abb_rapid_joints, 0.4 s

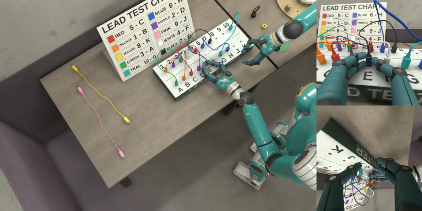R joints 69 70 -69 129 51 -49 -52, 448 -112 87, 41 44 -80, -73 68 0, 35, tips 0 -27 145, 12 26 147, -12 26 147. L joints 17 -5 -23 100 -47 -25 129, 559 21 69, 98 -18 -9, -18 -98 -5, 9, tips 0 13 144, 12 -14 146, -12 -13 146. Torso joints 455. Base. Camera 328 643 1351, 21 -24 -95, -77 -64 0
T_ROB_R: MoveAbsJ [69.1,70.5,-68.8,129.1,51.3,-48.7,-52.4], vmax, fine, tool0;
T_ROB_R: g_MoveTo 35.2;
T_ROB_R: Set_thumb [0.0,-26.6,145.3];
T_ROB_R: Set_index [11.5,25.6,147.0];
T_ROB_R: Set_middle [-11.5,25.9,147.0];
T_ROB_L: MoveAbsJ [17.4,-4.6,-22.6,99.8,-47.2,-24.8,128.6], vmax, fine, tool0;
T_ROB_L: g_MoveTo 8.6;
T_ROB_L: Set_thumb [0.0,12.6,144.2];
T_ROB_L: Set_index [11.5,-13.7,146.3];
T_ROB_L: Set_middle [-11.5,-12.5,145.7];
Set_torso [455.4];
Set_base [0.0,0.0,0.0];

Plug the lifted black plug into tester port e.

T_ROB_R: MoveAbsJ [69.0,70.4,-68.8,129.1,51.2,-48.7,-52.3], vmax, fine, tool0;
T_ROB_R: g_MoveTo 34.9;
T_ROB_R: Set_thumb [0.0,-26.7,145.3];
T_ROB_R: Set_index [11.5,25.2,146.9];
T_ROB_R: Set_middle [-11.5,26.0,146.9];
T_ROB_L: MoveAbsJ [14.4,-3.5,-24.4,104.2,-45.7,-26.5,126.8], vmax, fine, tool0;
T_ROB_L: g_MoveTo 12.8;
T_ROB_L: Set_thumb [0.0,14.2,144.3];
T_ROB_L: Set_index [11.5,-15.2,146.2];
T_ROB_L: Set_middle [-11.5,-15.0,145.9];
